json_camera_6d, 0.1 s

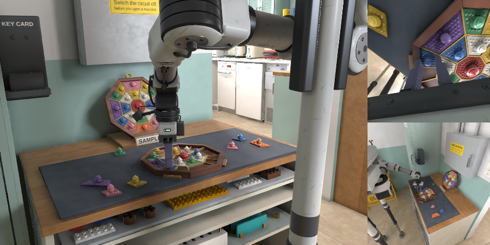R -41 110 890, 3 97 24, -3 -24 97, 25. Base. Camera 365, -3 -97 -24
{"arm": {"position": [-0.041, 0.110, 0.890], "rotation": [-0.999, 0.037, -0.022, -0.030, -0.239, 0.971], "gripper": 0.025}, "base": [0.000, 0.000, 0.000]}

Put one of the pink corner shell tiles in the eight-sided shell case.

{"arm": {"position": [-0.040, 0.089, 0.887], "rotation": [-0.999, 0.035, -0.022, -0.030, -0.239, 0.971], "gripper": 0.025}, "base": [0.000, 0.000, 0.000]}
